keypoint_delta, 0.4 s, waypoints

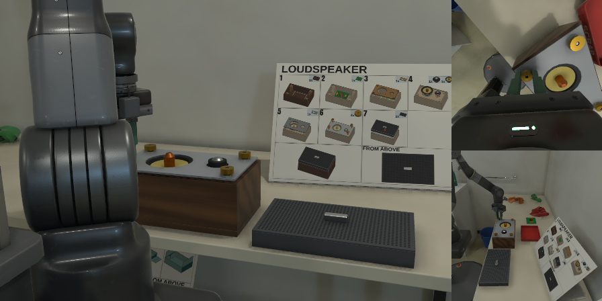R -198 252 921, 0 100 0, 76 0 65, 23. Base. Camera 381, 0 26 97, 100 1 0

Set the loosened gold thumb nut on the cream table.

R478474513514500519484499482 B500500500
